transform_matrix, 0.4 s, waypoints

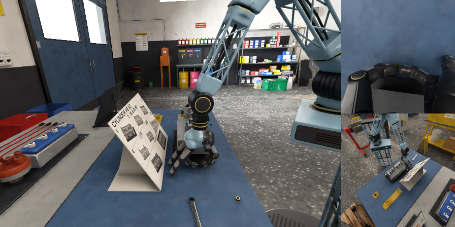R 453 403 15, 0 0 -100, 71 70 0, 6, tips 0 -18 158, 30 114 166, 0 12 160, -30 113 166. Base. Camera 149 944 465, 60 -73 -33, -78 -62 -3
matrix: -0.700 0.714 0.000 0.453 0.714 0.700 0.004 0.403 0.003 0.003 -1.000 0.015; gripper: 0.006; thumb: 0.000 -0.018 0.158; index: 0.030 0.114 0.166; middle: 0.000 0.012 0.160; ring: -0.030 0.113 0.166
base: 0.000 0.000 0.000

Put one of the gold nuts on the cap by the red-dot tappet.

matrix: -0.700 0.714 0.000 0.452 0.714 0.700 0.003 0.403 0.002 0.002 -1.000 0.106; gripper: 0.000; thumb: 0.000 -0.015 0.157; index: 0.030 0.103 0.172; middle: 0.000 0.008 0.158; ring: -0.030 0.103 0.172
